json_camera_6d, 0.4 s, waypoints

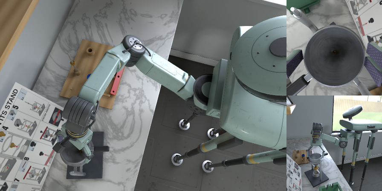R -241 189 804, -27 60 75, -78 -60 19, 109. Base. Camera 1045, 5 -34 -94
{"arm": {"position": [-0.241, 0.189, 0.804], "rotation": [-0.568, 0.533, -0.627, -0.776, -0.601, 0.192], "gripper": 0.109}, "base": [0.000, 0.000, 0.000]}

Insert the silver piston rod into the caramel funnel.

{"arm": {"position": [-0.236, 0.179, 0.793], "rotation": [-0.564, 0.532, -0.631, -0.775, -0.604, 0.184], "gripper": 0.109}, "base": [-0.001, 0.000, 0.000]}
